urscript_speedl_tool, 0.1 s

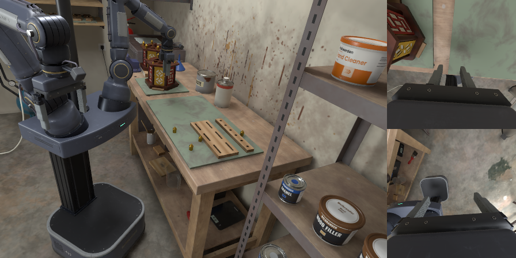R -322 359 614, 0 100 0, -46 0 -89, 110. L -113 482 1430, 0 100 0, 43 0 -90, 42. Base. Camera 1546, 5 51 86, 100 -10 0

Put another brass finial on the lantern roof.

speedl(in_tool([0.000, 0.004, 0.001, 0.00, 0.00, 0.00]), a=5) # right
rq_move(0) # right
speedl(in_tool([-0.045, 0.236, 0.061, 0.02, -0.04, 0.58]), a=5) # left
rq_move(157) # left
set_base([0.000, 0.000, 0.00])
